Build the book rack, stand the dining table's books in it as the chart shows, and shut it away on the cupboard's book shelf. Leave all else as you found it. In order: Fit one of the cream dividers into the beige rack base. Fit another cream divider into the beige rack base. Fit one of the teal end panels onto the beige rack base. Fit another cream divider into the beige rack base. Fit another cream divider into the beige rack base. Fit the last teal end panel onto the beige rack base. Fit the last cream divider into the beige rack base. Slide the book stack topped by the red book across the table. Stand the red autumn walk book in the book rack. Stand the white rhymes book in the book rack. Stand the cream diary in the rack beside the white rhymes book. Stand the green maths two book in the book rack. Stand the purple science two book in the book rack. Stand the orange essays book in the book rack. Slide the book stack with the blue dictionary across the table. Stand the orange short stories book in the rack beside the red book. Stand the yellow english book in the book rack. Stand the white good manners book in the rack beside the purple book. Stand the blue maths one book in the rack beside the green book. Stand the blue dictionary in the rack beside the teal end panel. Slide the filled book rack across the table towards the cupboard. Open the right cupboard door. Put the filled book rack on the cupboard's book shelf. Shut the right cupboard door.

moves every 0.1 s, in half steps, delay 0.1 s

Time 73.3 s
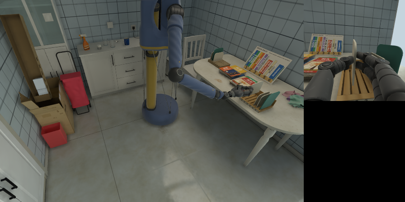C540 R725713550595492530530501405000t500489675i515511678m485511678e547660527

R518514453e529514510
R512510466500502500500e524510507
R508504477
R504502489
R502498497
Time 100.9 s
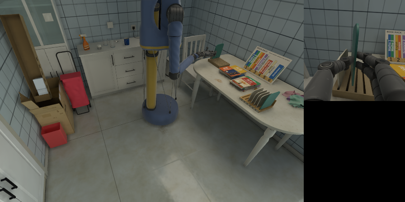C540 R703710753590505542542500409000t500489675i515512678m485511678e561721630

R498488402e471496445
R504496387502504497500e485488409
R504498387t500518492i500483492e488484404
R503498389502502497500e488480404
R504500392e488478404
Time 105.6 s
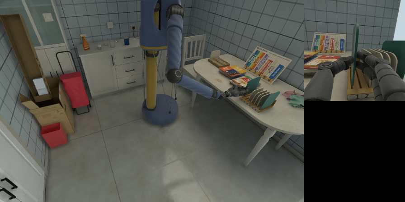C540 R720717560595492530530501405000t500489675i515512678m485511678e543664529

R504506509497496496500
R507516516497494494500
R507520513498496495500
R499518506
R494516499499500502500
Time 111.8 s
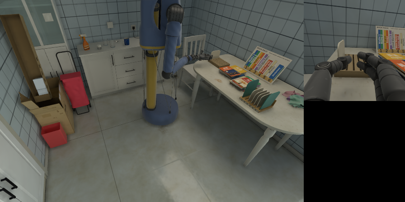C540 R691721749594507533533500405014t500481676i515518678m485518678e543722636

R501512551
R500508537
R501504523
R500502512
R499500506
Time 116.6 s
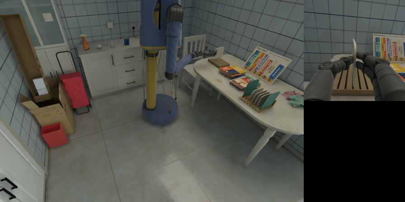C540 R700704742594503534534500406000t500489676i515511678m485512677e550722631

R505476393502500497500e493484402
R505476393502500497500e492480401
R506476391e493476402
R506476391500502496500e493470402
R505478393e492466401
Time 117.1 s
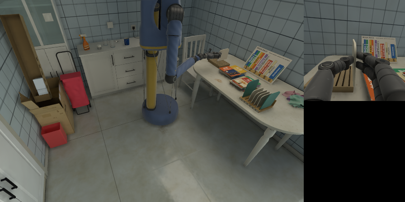C540 R703698710594501533533500406000t500489676i515511678m485512677e549717605

R505478393e492462401
R506478391501502498500e492458401
R506476391502502497500e491452403
R506476391e490448405
R505476393e490444405
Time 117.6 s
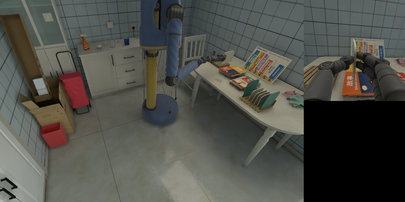C540 R705693681595499533533501405000t500489676i515511678m485512677e547707579

R505476393501502498500e489440406
R507476394502502497500e488436411
R505476393e487432413
R505476393e485430416
R505476393499502497500e485428420
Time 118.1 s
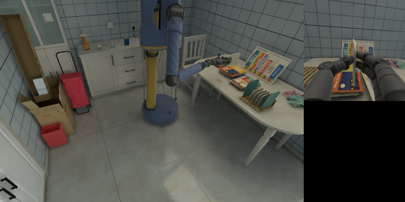C540 R707688652595497532532501405000t500489676i515511678m485512677e544691555

R507476394500502496500e485426425
R505476393e485422429
R506476391e485420432
R505476393501502498500e485420437
R505476393502502497500e487422442
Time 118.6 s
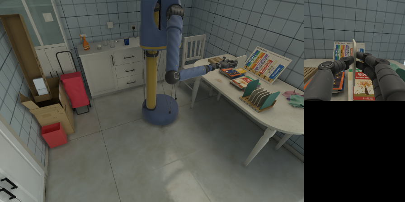C540 R709683626595496532532501405000t500489676i515511678m485512677e541671535

R505474393e488422447
R506476391e488422452
R505474393499502497500e490424457
R507476394500502496500e492428461
R507478394502502497500e495434468
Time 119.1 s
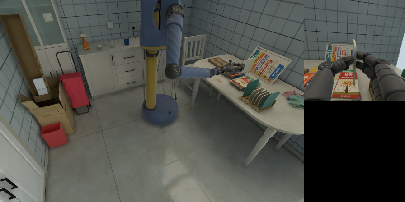C540 R712677595595494531531501405000t500489676i515511678m485512677e538649521

R513478392e498438471
R519482393e503450479
R528486394e508468486
R535496398e513488493
R540504405e519504499
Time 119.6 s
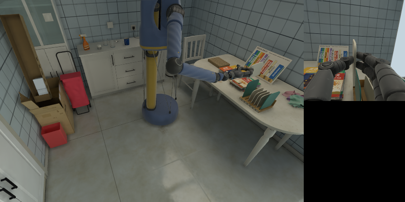C540 R718673566595493531531502405000t500489676i515511678m485512677e539634513

R528528433e515528511
R514546467e508546518
R501542489e502540517
R499518497e503524511
R499502502e502510505
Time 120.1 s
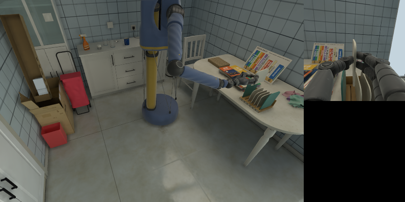C540 R723681553595492531531501405000t500489676i515511678m485512677e542639515

R498500503500502500500e503508504
hold
hold
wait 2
R498494503
R498492503
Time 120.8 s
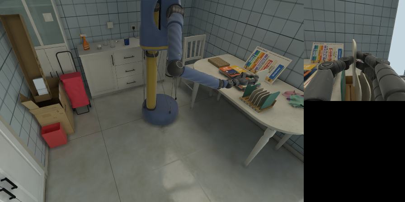C540 R723682553595493530530502405000t500489676i515511678m485512677e542640516

hold
hold
hold
R496530503
R496566503
R499584502
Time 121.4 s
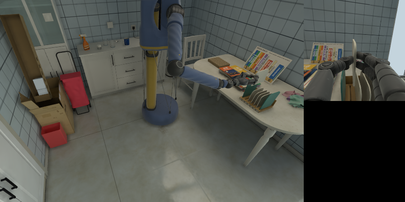C540 R723684553595493530530501405000t500489676i515511678m485512677e542641516

R499580502e512562532
R498580503e512556532
R496578503e512556532
R497568501e513550530
R497556501
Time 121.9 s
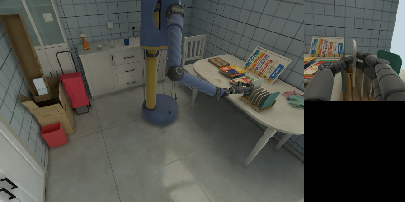C540 R723706554595492530530501405000t500489676i515511678m485512677e544657524

R499538502
R498526503
R499512502
R497504501
hold
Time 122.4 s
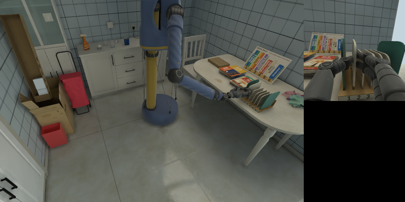C540 R723717554595492530530501405000t500489676i515511678m485512677e545663529

hold
R499496502
hold
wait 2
R509502505501496498500
R517510507504494497500
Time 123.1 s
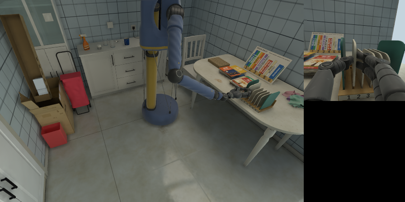C540 R723717553595493530530502405000t500489676i515511678m485512677e545663529

R517516507504494497500
R510514506503496499500
R503514504
R496514503
R493512501498500503500
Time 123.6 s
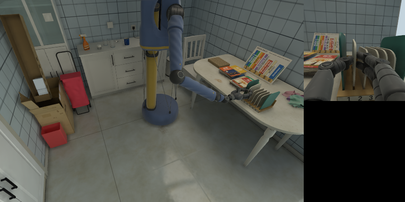C540 R727721555594491534534503406000t500489676i515511678m485512677e549668532

R494508499497500505500
R497502501495500509500
R503500504496500511500
hold
hold
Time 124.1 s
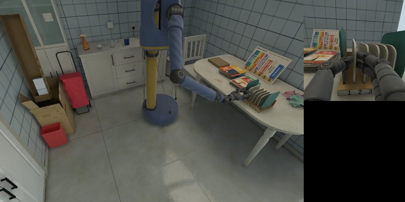C540 R726724555594497534534503406000t500489676i515511678m485512677e549665530

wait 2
Rt500519491i500483492
Rt500514493i500487494m500489495
Rt500505498i500496498m500496499
Rt500499500i500501500m500501500
Rt500498500i500502500m500502500
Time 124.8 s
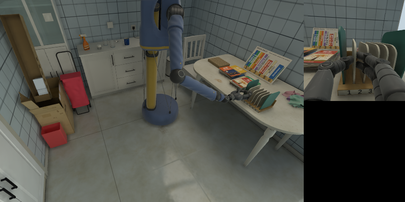C540 R726724555594499534534503406001t500488676i515511678m485512677e550664530

R496496503t500497500i500503500m500503500
Rt500497500i500503500m500504500
Ri500503500
R499496502t500498500m500501500
Rt500498500
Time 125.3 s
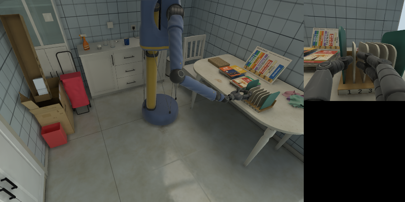C540 R726724554594498534534503406009t500485676i515516678m485516677e549664529

Rt500497500
hold
hold
R495496502
R480496495
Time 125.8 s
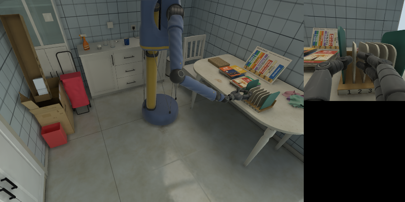C540 R726724554594499534534503406010t500483675i515516678m485516677e549664529

R464496487m500499500e482482487
R454494483m500499500e475476484
R453488482i500501500m500501500e471476486
R454482483t500499501m500502501
R460474485
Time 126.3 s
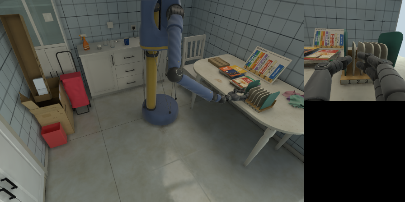C540 R718724551594499534534503406012t500482676i515517678m485516677e544659526

R469476490
R478484494
R486488497
hold
hold
